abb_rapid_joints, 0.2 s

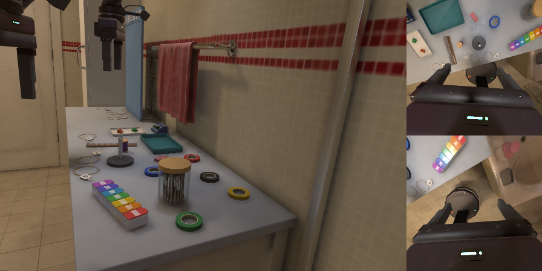R joints -19 145 38 116 -67 47 154, 419 -217 244, 0 0 -100, 0 -100 0, 110. L joints 145 24 -125 91 -84 48 144, 488 160 287, 0 0 -100, 0 -100 0, 110. Torso joints 591. Base. Camera 679 -645 316, 10 96 -26, 99 -8 8
T_ROB_R: MoveAbsJ [-18.8,144.8,38.0,115.8,-67.3,47.0,154.0], vmax, fine, tool0;
T_ROB_R: g_MoveTo 110.0;
T_ROB_L: MoveAbsJ [144.6,24.3,-125.2,91.0,-83.7,47.9,143.6], vmax, fine, tool0;
T_ROB_L: g_MoveTo 110.0;
Set_torso [591.0];
Set_base [0.0,0.0,0.0];

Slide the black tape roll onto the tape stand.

T_ROB_R: MoveAbsJ [-18.7,144.6,38.0,116.0,-67.3,47.0,154.0], vmax, fine, tool0;
T_ROB_L: MoveAbsJ [144.7,24.3,-125.1,91.2,-83.8,47.9,143.7], vmax, fine, tool0;
Set_base [26.9,16.8,-6.4];
